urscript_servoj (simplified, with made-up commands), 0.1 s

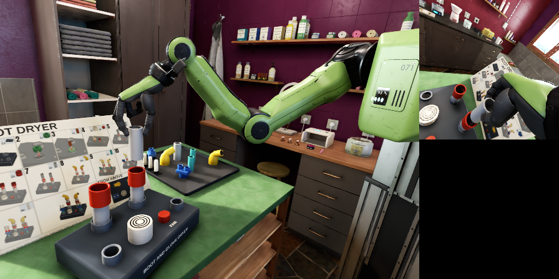R joints 52 4 84 -99 7, 680 -195 272, 1 3 -100, 99 -16 0, 27, tips 15 25 124, 23 67 125, 6 68 125, -10 43 56. Torso joints 767. Base. Camera 672 380 431, -30 -91 -30, -96 29 7
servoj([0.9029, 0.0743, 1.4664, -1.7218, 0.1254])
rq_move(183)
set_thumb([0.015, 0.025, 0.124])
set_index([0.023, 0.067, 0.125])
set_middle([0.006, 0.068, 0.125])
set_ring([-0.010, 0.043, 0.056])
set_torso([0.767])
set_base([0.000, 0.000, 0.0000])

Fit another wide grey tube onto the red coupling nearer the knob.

servoj([0.8874, 0.0804, 1.4624, -1.7039, 0.1654])
rq_move(222)
set_thumb([0.018, 0.048, 0.117])
set_index([0.023, 0.054, 0.122])
set_middle([0.006, 0.057, 0.121])
set_base([0.000, 0.000, 0.0003])
